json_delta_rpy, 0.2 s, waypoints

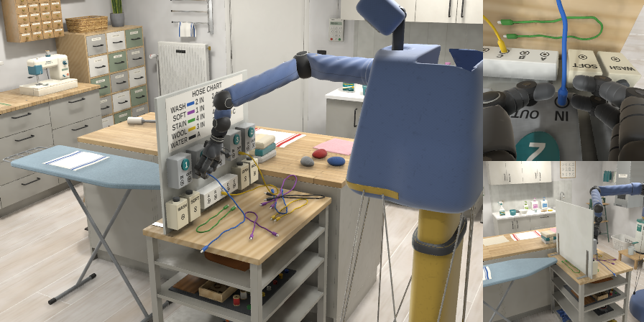R 906 -77 232, 35 0 -94, 0 100 0, 22, tips 0 -23 159, 15 21 160, -15 22 159. Base. Camera -516 1993 1134, 49 -81 -32, -86 -51 -2

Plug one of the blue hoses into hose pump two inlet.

{"arm": {"position": {"x": -11.3, "y": 0.8, "z": 1.3}, "rotation": {"roll": 0.0, "pitch": 0.1, "yaw": 0.1}, "grip": 0.18, "thumb": {"thumb_x": 0.0, "thumb_y": -2.3, "thumb_z": 0.0}, "index": {"index_x": 0.0, "index_y": 2.7, "index_z": 0.8}, "middle": {"middle_x": 0.0, "middle_y": 2.1, "middle_z": 1.0}}, "base": {"forward": -0.2, "left": 0.0, "turn_left": 0.0}}
